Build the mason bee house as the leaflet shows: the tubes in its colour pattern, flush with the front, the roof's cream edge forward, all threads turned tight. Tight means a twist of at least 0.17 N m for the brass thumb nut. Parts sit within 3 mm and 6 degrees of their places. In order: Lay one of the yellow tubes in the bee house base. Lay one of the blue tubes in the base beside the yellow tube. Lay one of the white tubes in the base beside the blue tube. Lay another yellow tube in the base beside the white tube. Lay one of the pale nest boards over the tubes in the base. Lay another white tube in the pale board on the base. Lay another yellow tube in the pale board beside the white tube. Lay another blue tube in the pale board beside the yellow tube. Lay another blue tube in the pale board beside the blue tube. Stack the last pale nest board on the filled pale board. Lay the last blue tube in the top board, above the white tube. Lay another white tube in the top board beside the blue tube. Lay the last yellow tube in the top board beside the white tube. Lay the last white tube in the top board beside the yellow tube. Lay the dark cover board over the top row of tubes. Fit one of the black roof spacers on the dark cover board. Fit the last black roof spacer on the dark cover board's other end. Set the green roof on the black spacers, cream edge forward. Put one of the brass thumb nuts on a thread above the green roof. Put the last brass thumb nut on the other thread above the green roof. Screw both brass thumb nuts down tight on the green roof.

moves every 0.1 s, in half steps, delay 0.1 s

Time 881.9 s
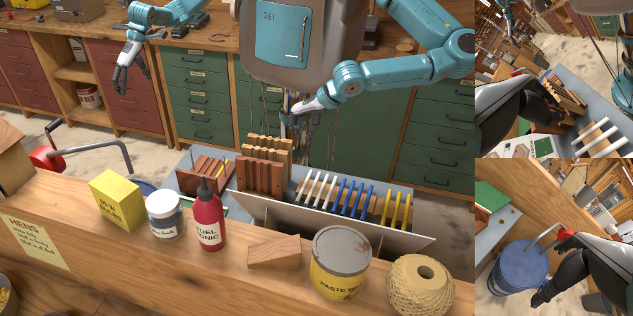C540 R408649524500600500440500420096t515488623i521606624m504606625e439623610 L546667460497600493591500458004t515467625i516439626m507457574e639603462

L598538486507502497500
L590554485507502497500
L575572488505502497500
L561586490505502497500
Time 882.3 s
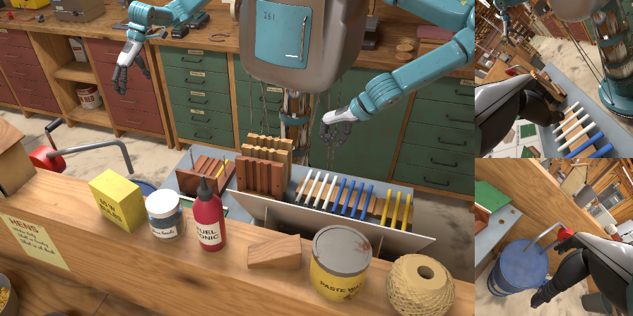C540 R408649524500600500440500420096t515488623i521606624m504606625e439623610 L566676457499600498590500457004t515467625i516439626m507457574e646594465

L539592495
L523590498
L510572500
L504548501
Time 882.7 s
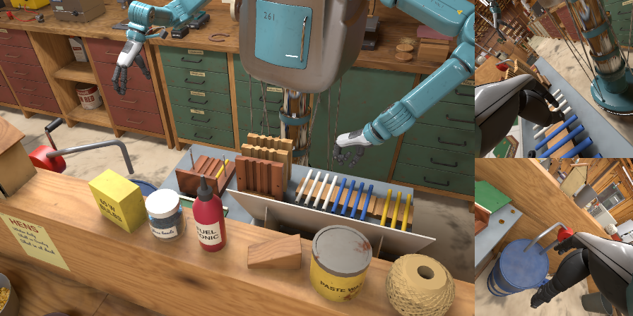C540 R408649524500600500440500420096t515488623i521606624m504606625e439623610 L574695457499600500590501456004t515467625i516439626m507457574e644604467

L502522500
L500506500
hold
L500500500
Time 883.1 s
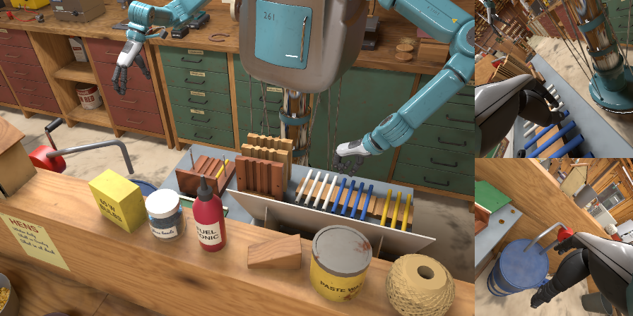C540 R408649524500600500440500420096t515488623i521606624m504606625e439623610 L574700457500600500590500456004t515467625i516439626m507457574e644607468

hold
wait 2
L500512500
L500522500
L500528500
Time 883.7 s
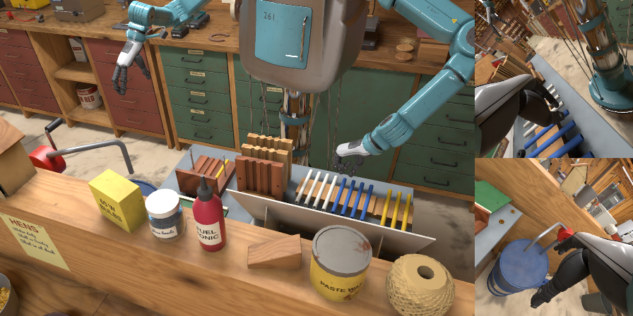C540 R408649524500600500440500420096t515488623i521606624m504606625e439623610 L574701456500600500590500456004t515467625i516439626m507457574e643608468

L498526500
L498524500
L500520500t500495500i500504500
Lt500493500i500506500
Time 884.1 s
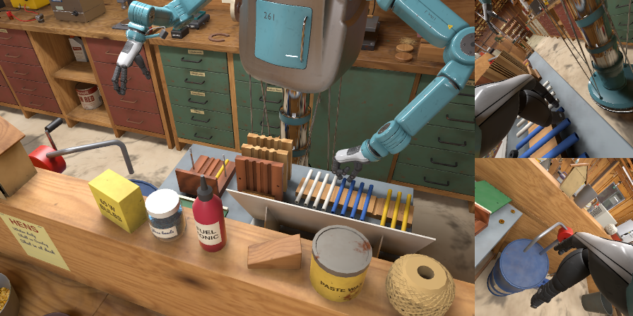C540 R408649524500600500440500420096t515488623i521606624m504606625e439623610 L574707456500600500590500456004t515467625i516439626m507457574e641613469

L500504500
L500500500500502500500t500496499i501504499
Lt501492497i502508497m500500498
Lt501488495i502512495m500500497
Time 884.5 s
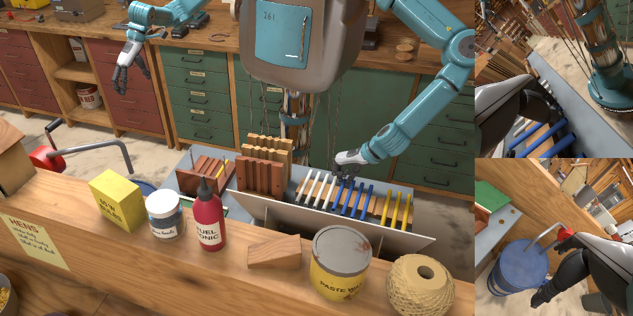C540 R408649524500600500440500420096t515488623i521606624m504606625e439623610 L574707457500600500589500455000t515464625i516441626m507457574e641613469

Lt501487495i502513495
Lt501486495i502513495m500500497
L500496500m500500497
L500480500m500500497
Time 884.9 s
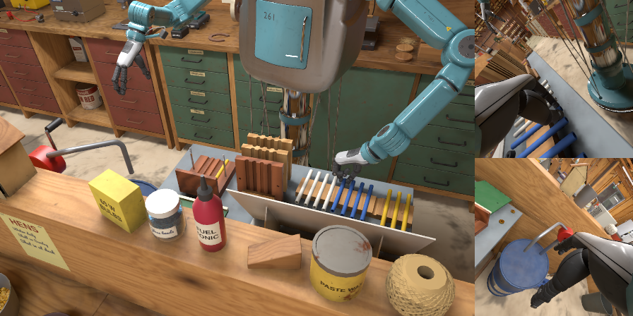C540 R408649524500600500440500420096t515488623i521606624m504606625e439623610 L574707457500600500589500455000t515463625i516442626m507456571e641613469

L498458500m500500497
L496432501
L489412502m500500497
L479402507502498500500
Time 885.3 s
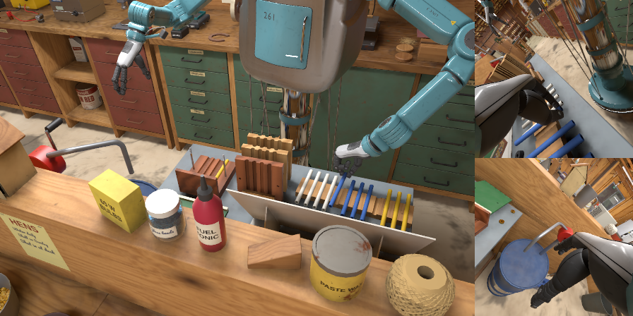C540 R408649524500600500440500420096t515488623i521606624m504606625e439623610 L573696457500600500589500455000t515463625i516442626m507456568e645603467

L466402510m500500497
L451408516
L435420522
L423434525502498500500m500499498e475518482
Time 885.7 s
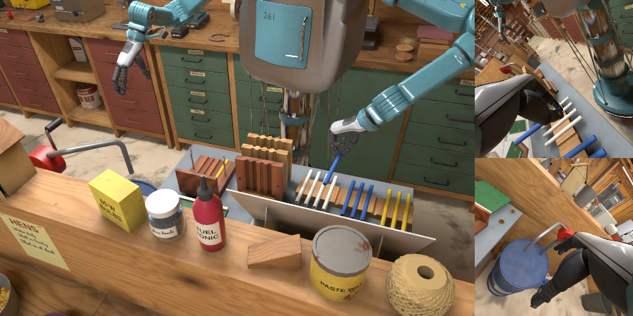C540 R408649524500600500440500420096t515488623i521606624m504606625e439623610 L565676459500600500590500456000t515463624i516442625m507456565e645596465

L414446528e461542479
L406458529502498500500
L401468532
L399474532502496500500
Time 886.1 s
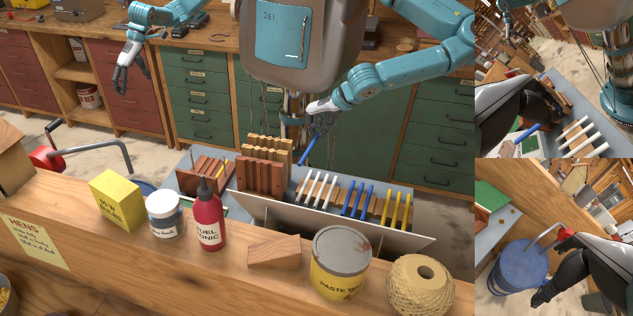C540 R408649524500600500440500420096t515488623i521606624m504606625e439624610 L546665466500600501590500457000t515463624i516443625m507455563e634608460

L399478532
L401480534500498500500
L401480534500498500500
L399482534t503486496
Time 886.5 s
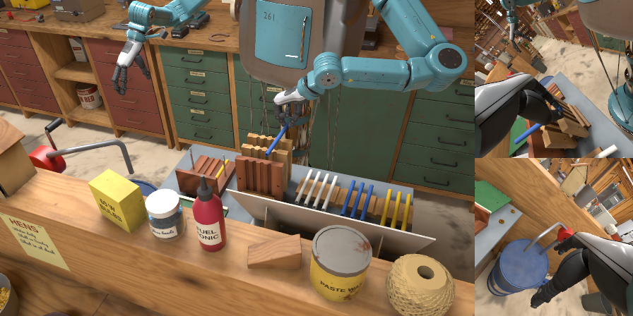C540 R408649524500600500440500420096t515488623i521606624m504606625e439623610 L524660473501600502591500459000t515463624i516443625m507455563e613621456

L399484532500498500500
L399492534500496500500
L399504534
L401520532502498500500
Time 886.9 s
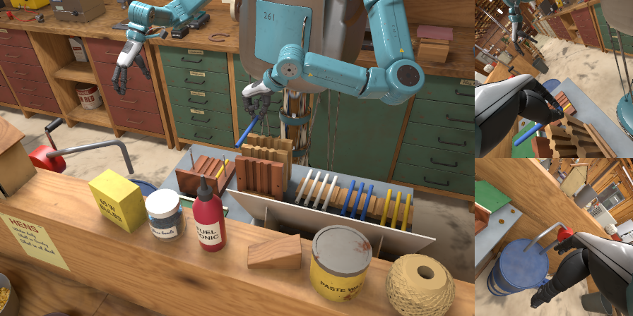C540 R408649524500600500440500420096t515488623i521606624m504606625e439623610 L502658480501600502592500461000t516463625i516442626m507455563e589626457

L408536529
L420558527500498502500
L434576521
L451592516500498502500
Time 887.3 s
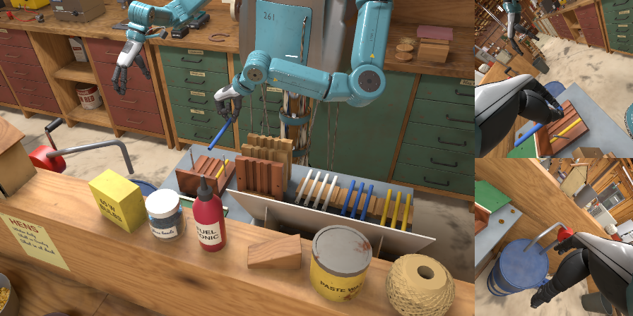C540 R408649524500600500440500420096t515488623i521606624m504606625e439623610 L484667486502600503592500462000t516463625i516442626m507455563e573631464

L468600511
L483600505
L492590501
L498570500
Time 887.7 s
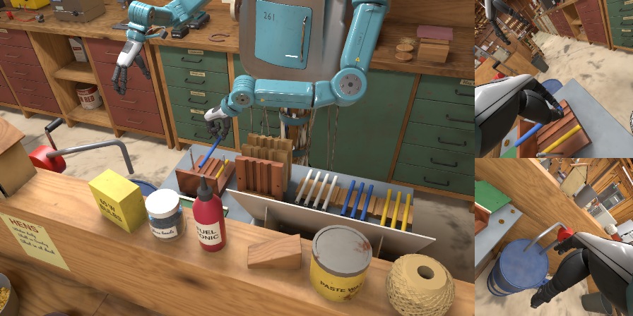C540 R408649524500600500440500420096t515488623i521606624m504606625e439623610 L477687488502600503593500462000t516463625i516442626m507455563e568635472

L500544500
L502520498
hold
hold
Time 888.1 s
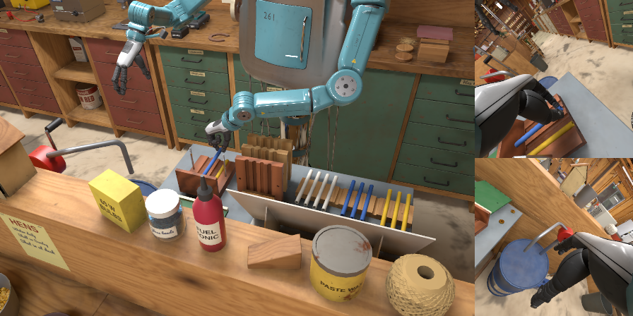C540 R408649524500600500440500420096t515488623i521606624m504606625e439623610 L477696488501600503593500462000t516463625i516442626m507455563e568637473

L500500500
hold
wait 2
L497510495507500497500
L494520489511500494500
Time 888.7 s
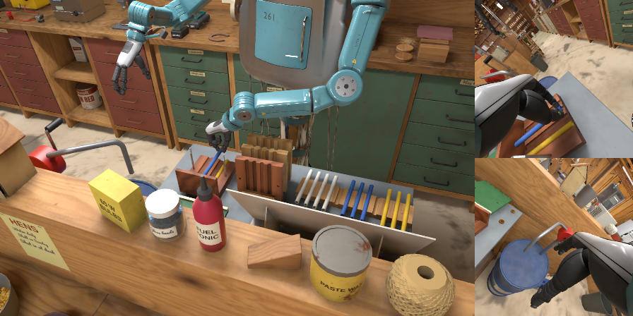C540 R408649524500600500440500420096t515488623i521606624m504606625e439623610 L477696488502600505593500462000t516463625i516442626m507455563e568636474

L494524489511500496500
L497524491509500497500
L499522496506500499500
L498518498502500498500
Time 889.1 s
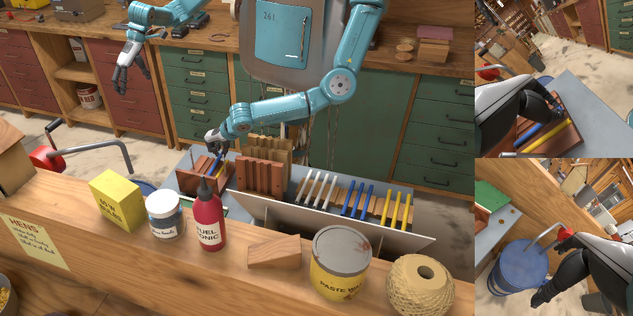C540 R408649524500600500440500420096t515488623i521606624m504606625e439623610 L476701486504599512593500462000t516463625i516442626m507455563e564636475

hold
hold
L500500500
hold
Lt502490497i501509497
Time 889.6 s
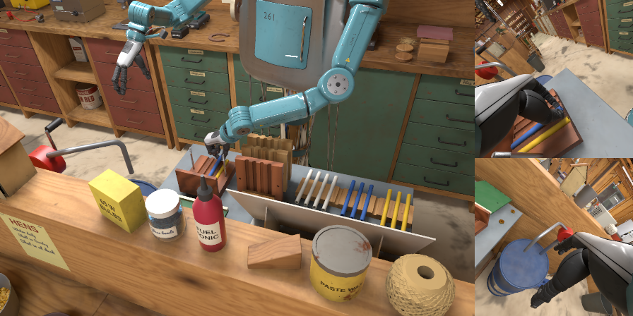C540 R408649524500600500440500420096t515488623i521606624m504606625e439623610 L476703486505599512593500462000t516463625i516442626m507455563e563636476

Lt500496499i500503499
Lt500501500i500499500
Lt500501500i500499500
Lt500502500i500499500
Lt500502500i500498500
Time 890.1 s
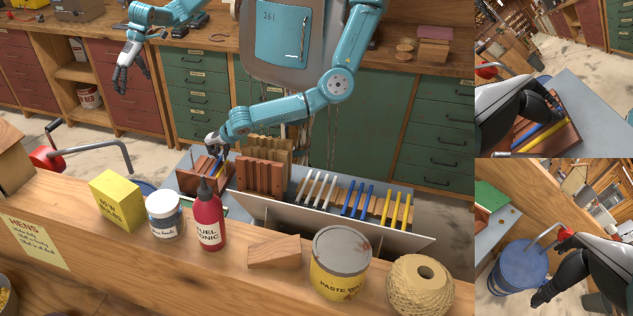C540 R408649524500600500440500420096t515488623i521606624m504606625e439623610 L476703486505599512593500462003t516465625i516440626m507455563e563636476

Lt500504500i500496500
hold
Li500499500m500501505
hold
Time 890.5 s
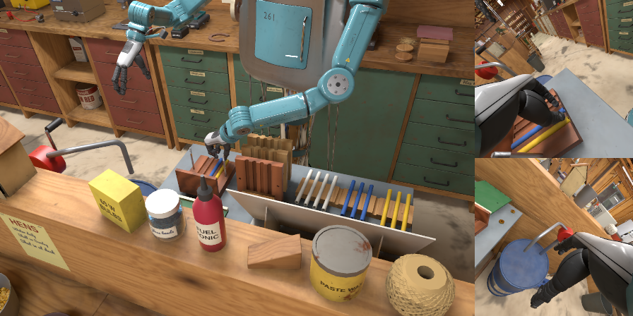C540 R408649524500600500440500420096t515488623i521606624m504606625e439623610 L476703486505599512593500462007t516468625i516437626m507456564e563636476

Lt500502500
Lt500502499m500500502
hold
Lt500502500
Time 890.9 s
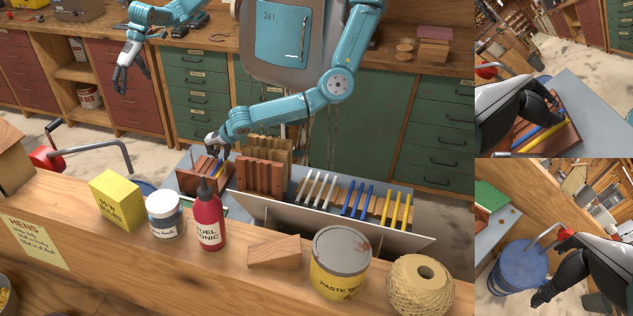C540 R408649524500600500440500420096t515488623i521606624m504606625e439623610 L476703486505599512593500462007t516469624i516438626m507456568e563636476

Lt500501500
hold
L500496500t499498500i499501499m499500506
L500482500t500497499i500505498
